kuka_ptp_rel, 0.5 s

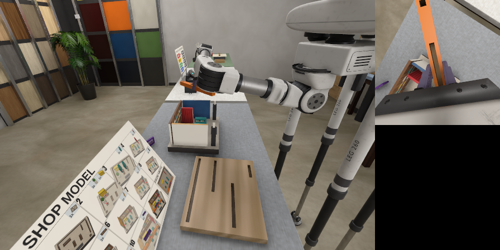R joints 6 103 82 101 91 80 -45, 541 -492 219, 17 -33 -93, -90 -44 0, 26. Torso joints 668. Base. Camera 778 530 549, -14 -86 -49, -98 19 -5

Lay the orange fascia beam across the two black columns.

PTP_REL {A1 -15.41, A2 -4.29, A3 -6.30, A4 14.33, A5 -6.88, A6 -0.48, A7 21.73}
GRIP(19.7)
